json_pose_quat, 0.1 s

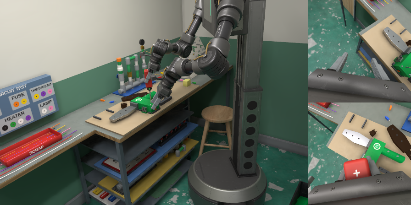R 515 36 238, 47 1 -88, 2 -100 0, 42. L 480 290 187, 58 0 -82, 0 -100 0, 69. Base. Camera 455 1618 797, 1 -91 -41, -100 2 -8
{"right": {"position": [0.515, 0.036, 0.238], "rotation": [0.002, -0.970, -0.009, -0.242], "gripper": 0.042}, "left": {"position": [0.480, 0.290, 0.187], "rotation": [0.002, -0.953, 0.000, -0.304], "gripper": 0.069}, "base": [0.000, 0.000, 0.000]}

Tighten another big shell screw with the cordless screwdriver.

{"right": {"position": [0.493, 0.010, 0.244], "rotation": [-0.008, -0.969, 0.026, -0.244], "gripper": 0.032}}
